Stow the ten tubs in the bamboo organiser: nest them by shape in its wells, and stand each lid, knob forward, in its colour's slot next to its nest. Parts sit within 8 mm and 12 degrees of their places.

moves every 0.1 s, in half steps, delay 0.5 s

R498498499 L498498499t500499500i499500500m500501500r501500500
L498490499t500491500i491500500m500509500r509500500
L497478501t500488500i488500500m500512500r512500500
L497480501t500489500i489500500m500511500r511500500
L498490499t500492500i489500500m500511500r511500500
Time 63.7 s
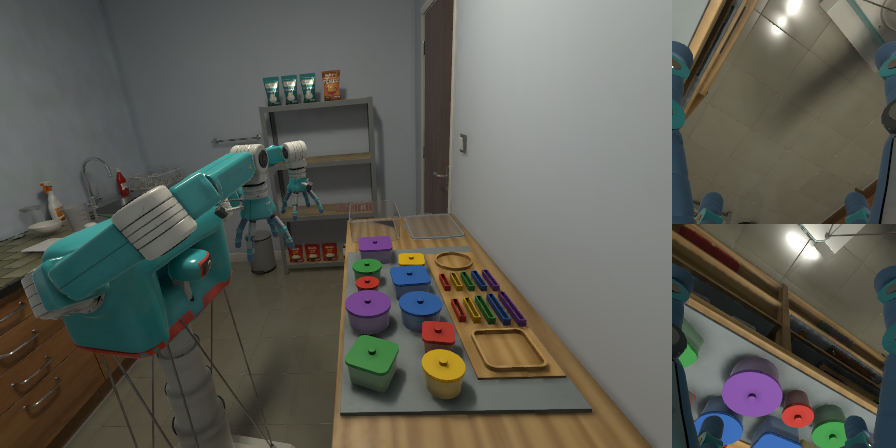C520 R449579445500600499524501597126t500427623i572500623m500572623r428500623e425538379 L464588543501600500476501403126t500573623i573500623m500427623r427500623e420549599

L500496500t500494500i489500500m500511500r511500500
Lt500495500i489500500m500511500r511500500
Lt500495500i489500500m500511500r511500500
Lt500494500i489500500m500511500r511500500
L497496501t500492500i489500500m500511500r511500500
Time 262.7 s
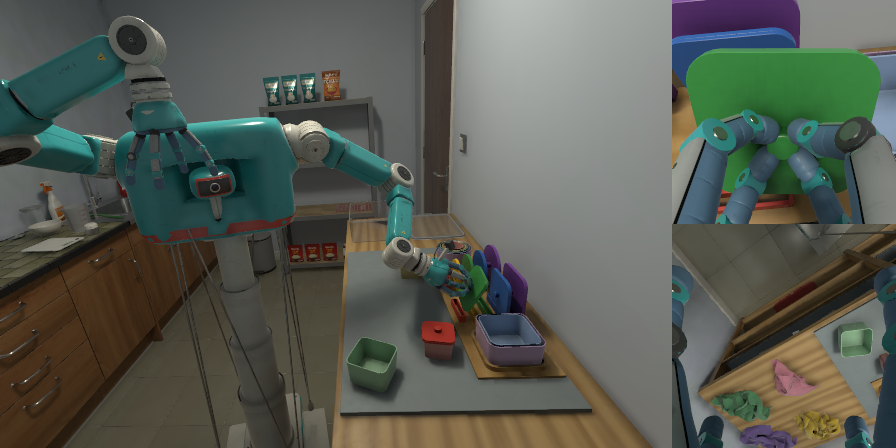C520 R423524403499600500599501514126t500427623i572500623m500572623r428500623e358498398 L586625453590543489520438424012t500512622i513500622m500487622r487500622e544566522

hold
hold
L501506498500496496500
L501514496499494493500
L501514498500496496500
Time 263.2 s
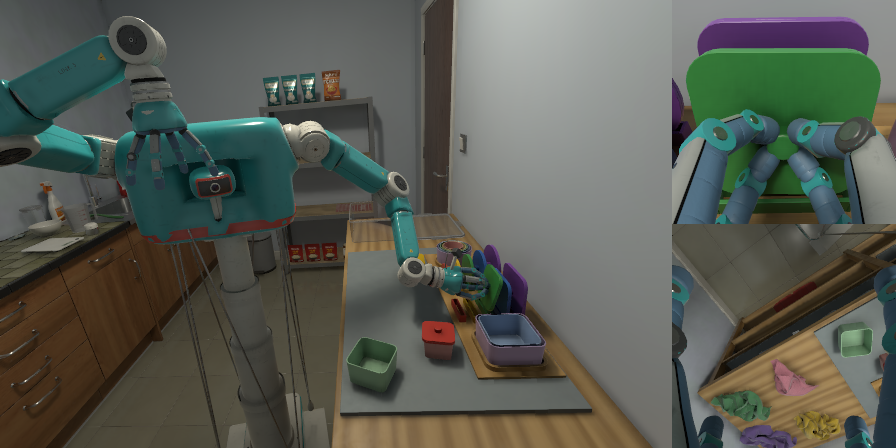C520 R424524403499600500599501514126t500427623i572500623m500572623r428500623e358498398 L598632460596525491511431428012t500512622i513500622m500487622r487500622e541571520

L501508498
L504504501
L506502502
L502502501i465500470m499537468
L498506499500500496500
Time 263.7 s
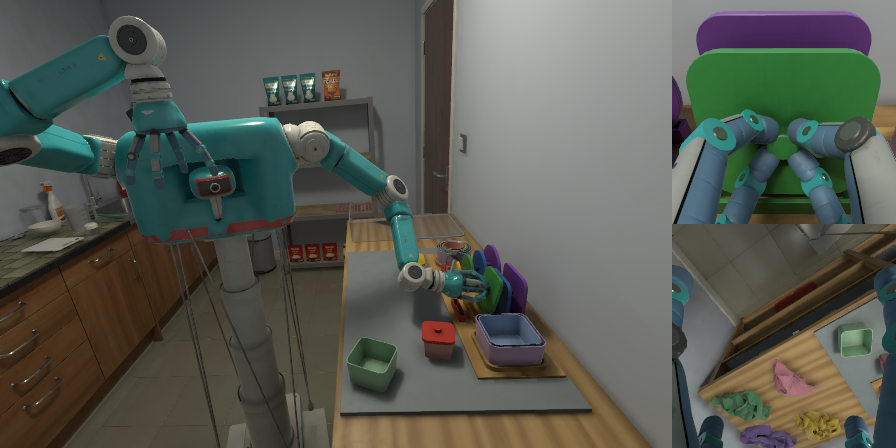C520 R423524403499600500599501514126t500427623i572500623m500572623r428500623e358498398 L598634460597522494511431429012t500512622i513500622m500487622r487500622e540574518

L495512502498500488500
L490514503498500484500
L493508501500500489500
hold
L500498500
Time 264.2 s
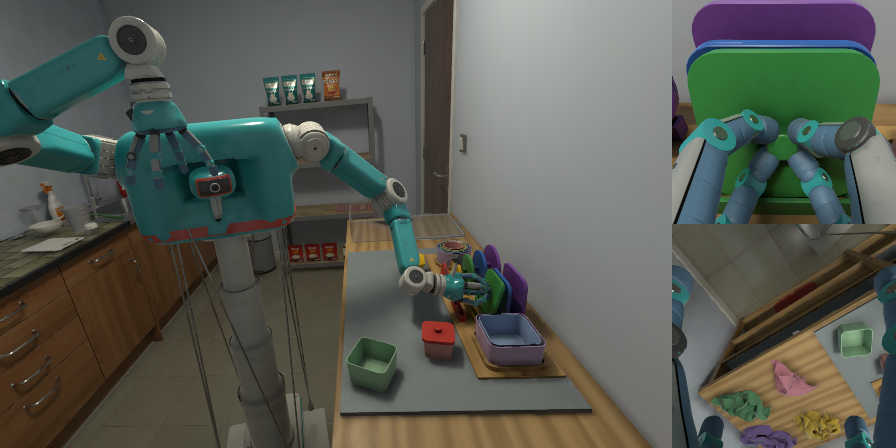C520 R423524403499600500599501514126t500427623i572500623m500572623r428500623e358498398 L599636460598521494511431429012t500512622i513500622m500487622r487500622e538576516

hold
Lt500480487i471500479m499530478r527500480
L498498499t500493496i489500494m500512494r511500494
L497498501t500501500i501500500m500499500r499500500
L496498500t500502500i502500500m500498500r498500500
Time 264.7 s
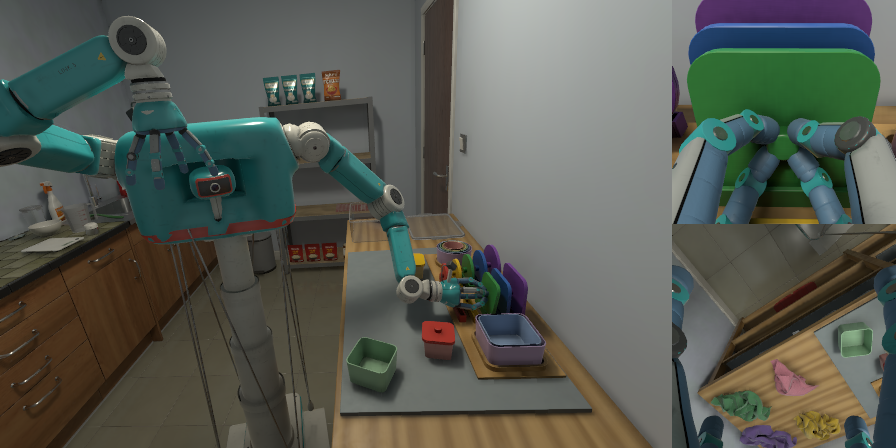C520 R423524403499600500599501514126t500427623i572500623m500572623r428500623e358498398 L597638460599513494505430429012t500512622i513500622m500487622r487500622e536579513

L493498501t500503500i502500500m500497500r497500500
L482496501t500504500i503500500m500497500r497500500
L471490503t500505500i505500500m500496500r496500500
L466470504497496503500r496500500
L462454504493492506500
L441462507488486513500i501500500
L420478511484482519500
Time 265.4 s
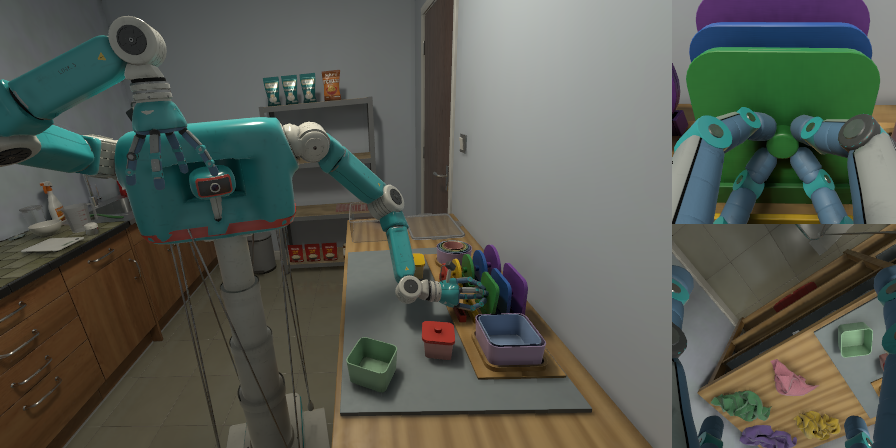C520 R423524403499600500599501514126t500427623i572500623m500572623r428500623e358498398 L596638460599513494505430429019t500516623i516500623m500483623r484500623e535580514

L414486515482480523500
L418488517480478524500
L423488519480478524500
L431488522482478523500
L438490525482478523500
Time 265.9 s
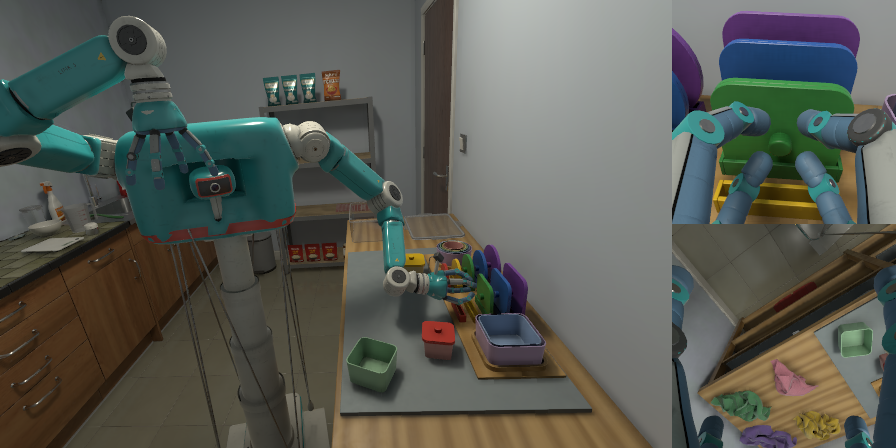C520 R424524403499600500599501514126t500427623i572500623m500572623r428500623e358498398 L585632461598519499513427433027t500520623i521500623m500480623r480500623e535578520

L444490527480478522500
L449490529480478522500
L454492533482478523500
L460492536482478523500
L465492538480478522500
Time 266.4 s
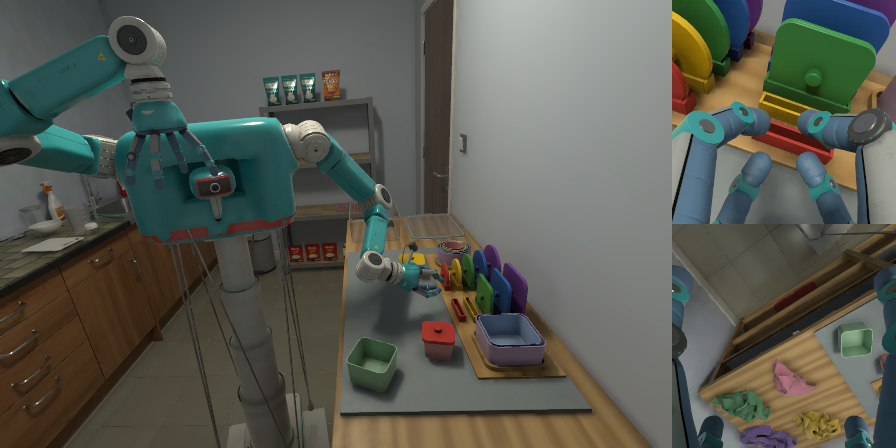C520 R423524403499600500599501514126t500427623i572500623m500572623r428500623e358498398 L563629466590542512542423453027t500520623i521500623m500480623r480500623e527581527

L473492541480478522500
L480492544480478522500e461488549
L486494546481478525500e460484551
L489494549481480525500
L496494552480480522500
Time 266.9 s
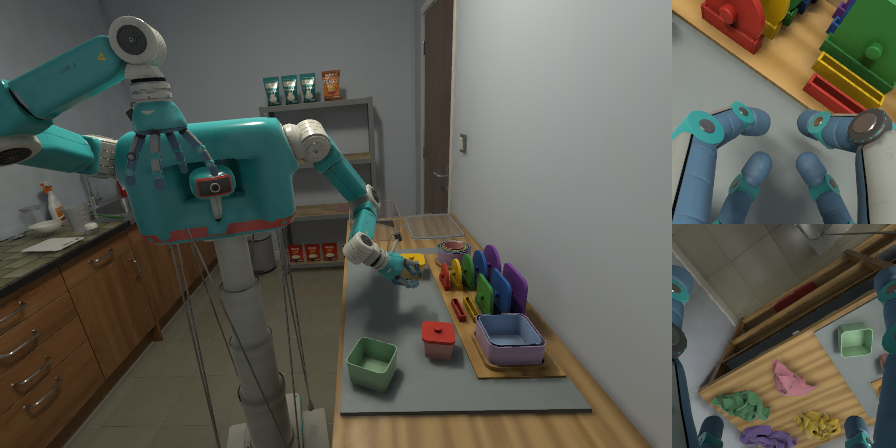C520 R423524403499600500599501514126t500427623i572500623m500572623r428500623e358498398 L549628474575564520567429478027t500520623i521500623m500480623r480500623e519582536

L502496555480478522500
L508496559481478525500
L512496561481480525500
L518498561482480523500e466460540
L525498566480478522500e471460536
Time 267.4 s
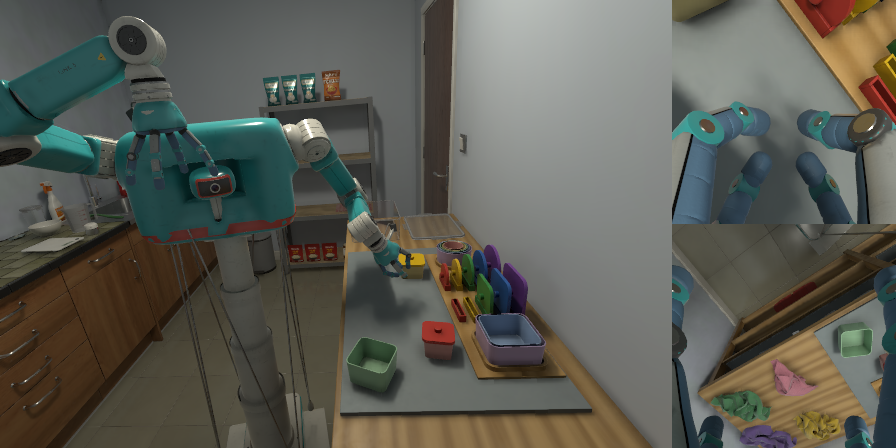C520 R423524403499600500599501514126t500427623i572500623m500572623r428500623e358498398 L543627487553582519583445505027t500520623i521500623m500480623r480500623e509578549

L531498568480478524500e474468528
L537500573481478525500e469490513
L544500574480478524500e467518495
L546500573480480522500e477534482
L543504565484484519500e495540474
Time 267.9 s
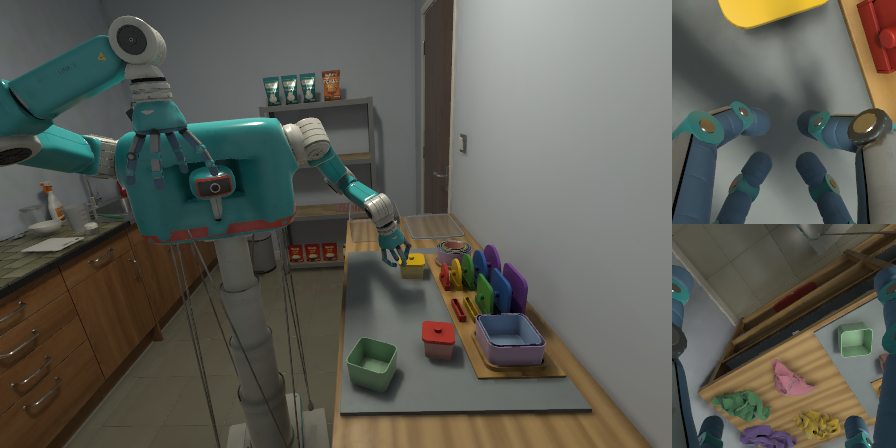C520 R423524404499600500599501514126t500427623i572500623m500572623r428500623e358498398 L546627503530595511590468531027t500520623i521500623m500480623r480500623e500567562

L535508553487486516500e510526480
L520504530492492510500e512510492
L508498512
hold
hold
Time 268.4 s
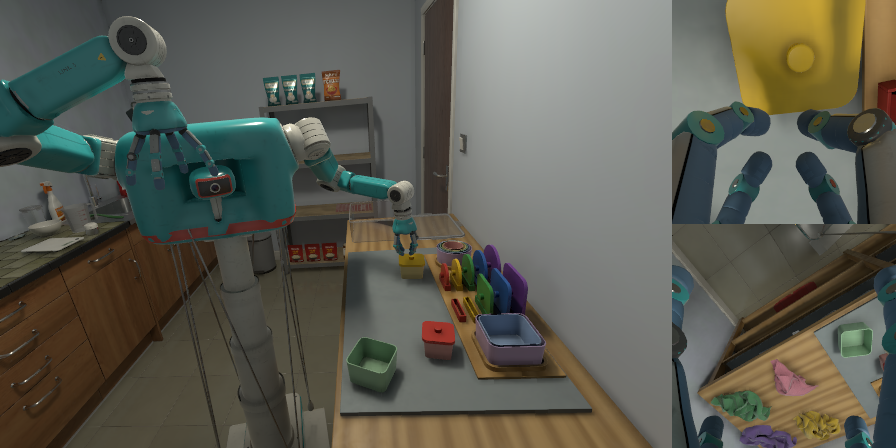C520 R423524404499600500599501514126t500427623i572500623m500572623r428500623e358498398 L556627522507600497585496552027t500520623i521500623m500480623r480500623e492566564

hold
hold
L499524502503500499500
L499548502503500497500t500497500i496500500m500504500r503500500
L499546502t500490500i490500500m500505500r510500500
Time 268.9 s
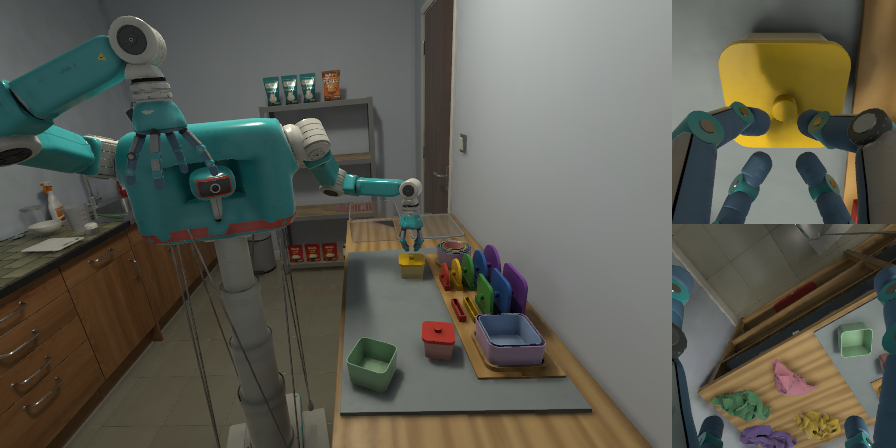C520 R423524404499600500599501514126t500427623i572500623m500572623r428500623e358498398 L561629529499600490582506557027t500520623i521500623m500480623r480500623e494569562

L501530503503500499500i495500500
L500514500t500496500i495500500m500505500r505500500
Li499500500m500501500r501500500
Lt500490494i484500491m500516491r517500490
Lt500480487i471500481m500529480r530500479
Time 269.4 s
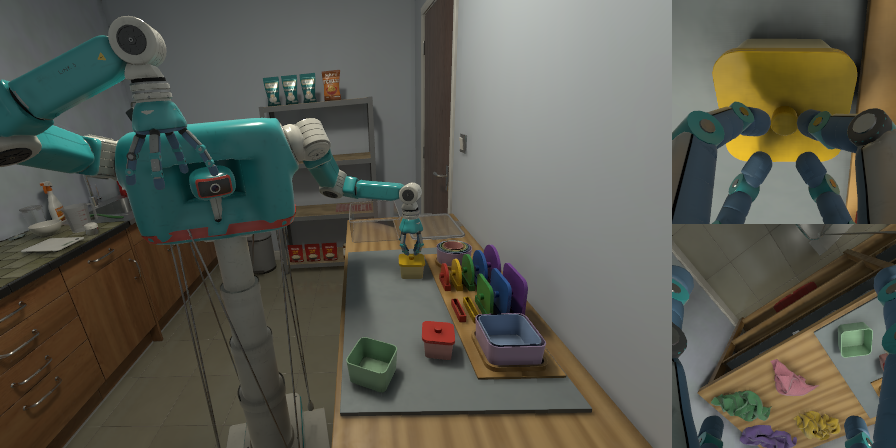C520 R423524404499600500599501514126t500427623i572500623m500572623r428500623e358498398 L561635530501600492582504557024t500519623i519500623m500481623r481500623e493572560

L500496500t500475482i465500472m500535472r536500470
L499486497t500475481i464500470m500536470r536500468
L505470487505506493500t500475481r536500468
L510458474510514487500e501494503
L513466462514520482500
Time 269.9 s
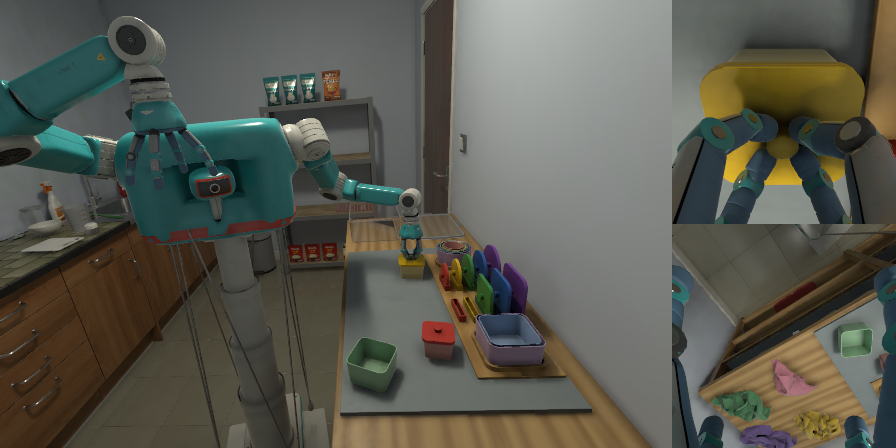C520 R423524404499600500599501514126t500427623i572500623m500572623r428500623e358498398 L561638530501600493582503557014t500513622i514500622m500485623r486500623e494572560

L516478455517522479500
L517484453518524477500
L515486452519524475500
L515486452519522475500
L517486453518522477500e520514482
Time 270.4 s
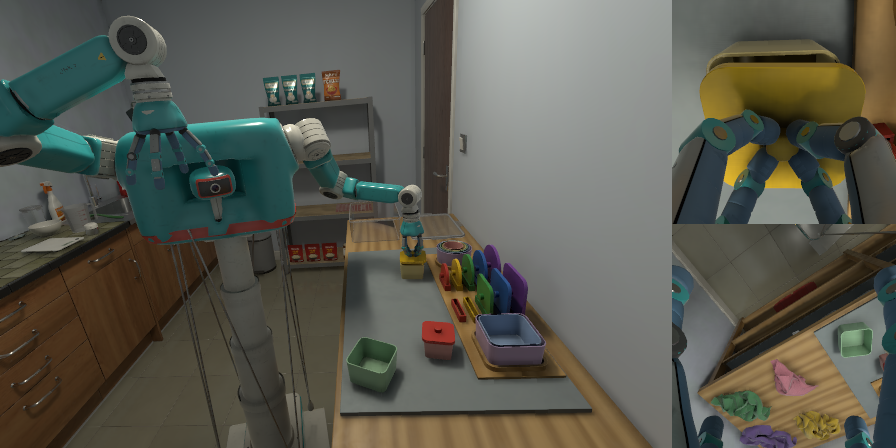C520 R423524404499600500599501514126t500427623i572500623m500572623r428500623e358498398 L563632526507600498586495552012t500512622i513500622m500486622r487500622e494571560

L517488453518524477500e521516480
L517490453518524477500e523512481
L516490455520524478500e525510480
L516490455520524478500
L517492453518524477500
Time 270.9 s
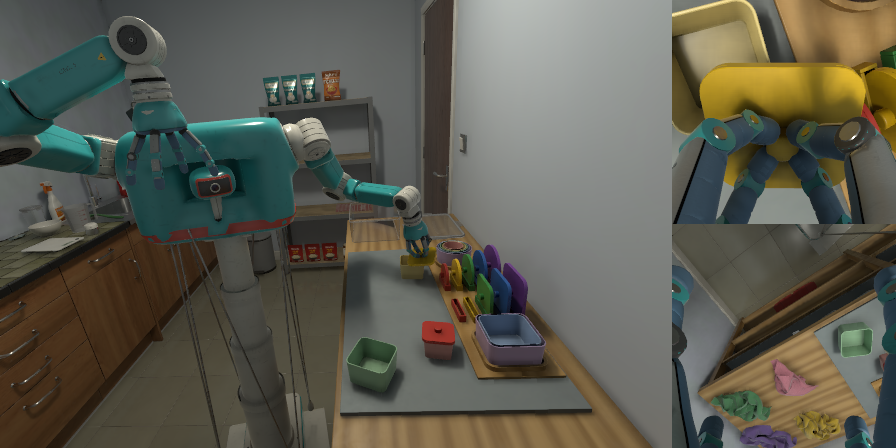C520 R423524404499600500599501514126t500427623i572500623m500572623r428500623e358498398 L567628514528595510590470531012t500512622i513500622m500486622r487500622e498572558

L517494453518524477500
L516494455518522477500
L518494455518522477500
L516496455518524477500
L516496455518524477500
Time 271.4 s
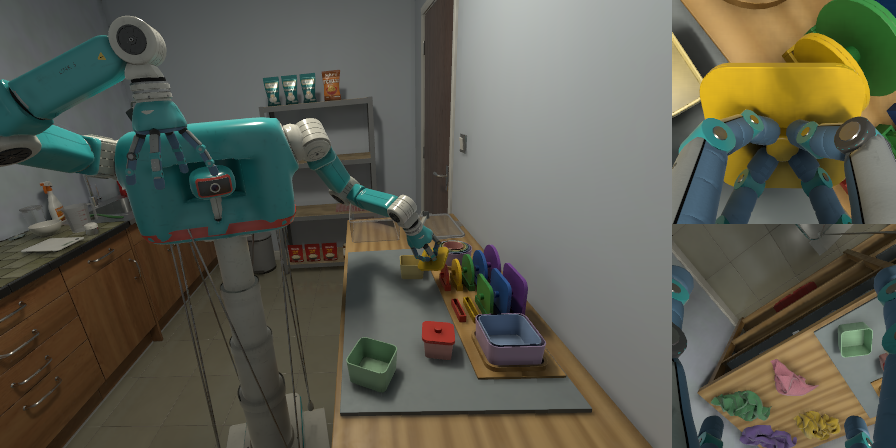C520 R423524404499600500599501514126t500427623i572500623m500572623r428500623e358498398 L572625501551584517585447504012t500512622i513500622m500486622r487500622e505576553

L516500455518524477500e519512473
L518504455518524477500e518514471
L518508455518524477500
L519512454518524477500
L516516455518524477500
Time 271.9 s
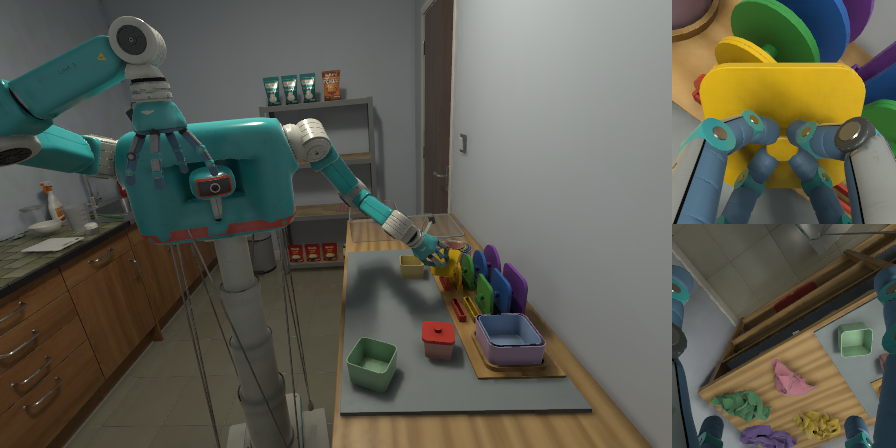C520 R423524403499600500599501514126t500427623i572500623m500572623r428500623e358498398 L577624488572567517569432476012t500512622i513500622m500486622r487500622e512578547

L516516455518524477500
L518516455518524477500
L517518457517522479500
L514528465516520483500
L511534472512516487500
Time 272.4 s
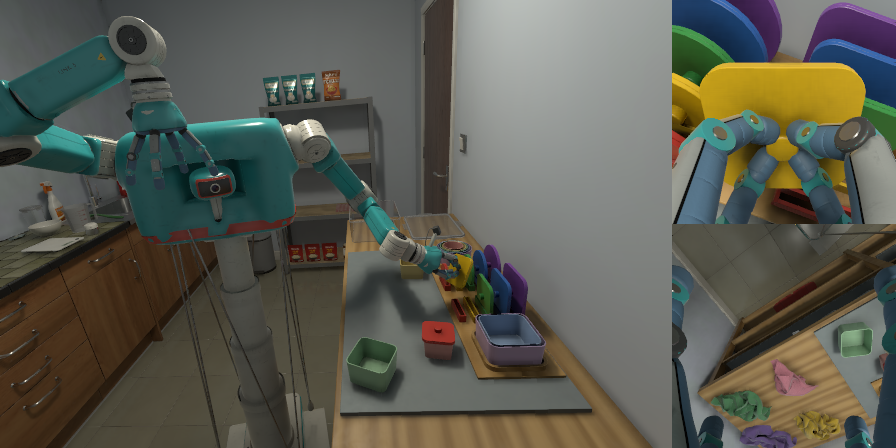C520 R423524403499600500599501514126t500427623i572500623m500572623r428500623e358498398 L583625475588546509544425450012t500512622i513500622m500486622r487500622e518581539

L506520485506508491500
L501506496
hold
hold
L499504504
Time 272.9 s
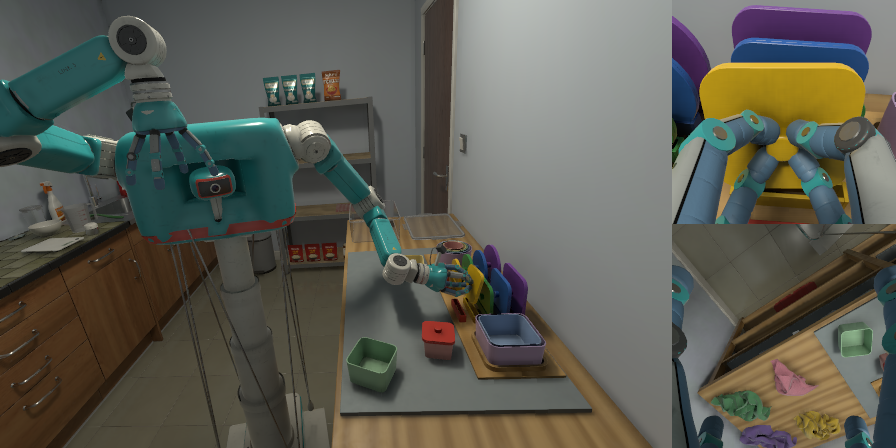C520 R423524403499600500599501514126t500427623i572500623m500572623r428500623e358498398 L587631463596526495516429431012t500512622i513500622m500486622r487500622e523584529

L498510506500498500500
L498510506
L501508503
L504504500t500475482i465500471m500536469r537500467
L506502500
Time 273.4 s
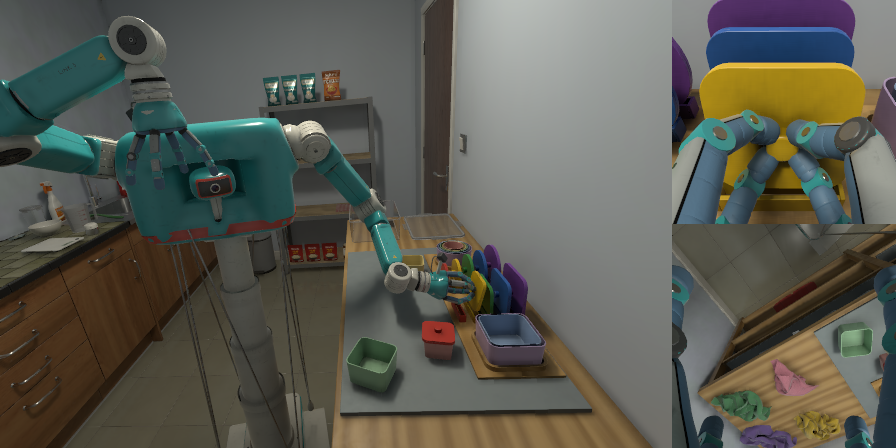C520 R423524403499600500599501514126t500427623i572500623m500572623r428500623e358498398 L588634460597523492511431429012t500512622i513500622m500486622r487500622e523585526

L504504501
L497506501501500498500
L492512503500500494500
L490516504499500491500
L492518503
